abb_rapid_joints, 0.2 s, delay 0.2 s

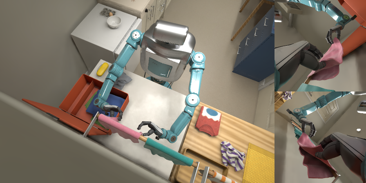R joints 73 12 -39 29 -18 75 -7, 705 -84 312, 74 58 34, -67 64 38, 17, tips 15 40 124, 21 71 125, 4 73 125. L joints 87 20 -100 34 -138 -76 158, 704 90 320, 75 -57 34, 67 65 -37, 22, tips 15 -35 124, 21 -71 125, 4 -73 125. Torso joints 271. Base. Camera 863 126 1278, -38 -17 -91, -43 90 2
T_ROB_R: MoveAbsJ [73.1,12.1,-39.4,29.2,-18.0,75.1,-6.6], vmax, fine, tool0;
T_ROB_R: g_MoveTo 17.0;
T_ROB_R: Set_thumb [15.4,39.8,124.3];
T_ROB_R: Set_index [21.0,70.6,125.3];
T_ROB_R: Set_middle [4.3,73.0,125.2];
T_ROB_L: MoveAbsJ [87.4,19.8,-99.5,34.1,-137.8,-75.8,157.7], vmax, fine, tool0;
T_ROB_L: g_MoveTo 22.0;
T_ROB_L: Set_thumb [15.3,-34.8,124.0];
T_ROB_L: Set_index [21.0,-70.7,125.2];
T_ROB_L: Set_middle [4.4,-72.9,125.2];
Set_torso [271.4];
Set_base [0.0,0.0,0.0];

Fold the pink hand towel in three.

T_ROB_R: g_MoveTo 3.8;
T_ROB_R: Set_thumb [15.4,45.8,124.3];
T_ROB_R: Set_index [21.0,62.6,125.3];
T_ROB_R: Set_middle [4.3,65.0,125.2];
T_ROB_L: g_MoveTo 18.7;
T_ROB_L: Set_thumb [15.3,-31.8,124.0];
T_ROB_L: Set_index [21.0,-64.4,125.2];
T_ROB_L: Set_middle [4.5,-64.9,125.2];
Set_base [0.0,-0.1,0.0];
